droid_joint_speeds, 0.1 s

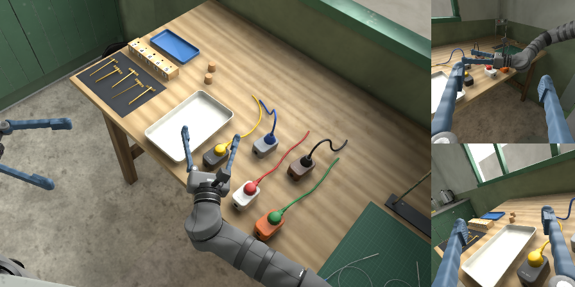R joints 57 17 -94 104 -21 -70 -53, 583 134 986, 86 50 6, 51 -85 -17, 124. L joints -24 30 61 135 -86 103 -81, 290 325 1112, 51 -85 -17, -86 -50 -9, 124. Camera 125 -118 1713, 50 26 -82, 53 -84 6

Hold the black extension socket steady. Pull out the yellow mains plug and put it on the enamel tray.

[0.20, 0.00, -0.27, -0.06, 0.23, -0.43, 0.08, 0.00, 0.00, 0.00, 0.00, 0.00, 0.00, 0.00, 0.00, 0.00]
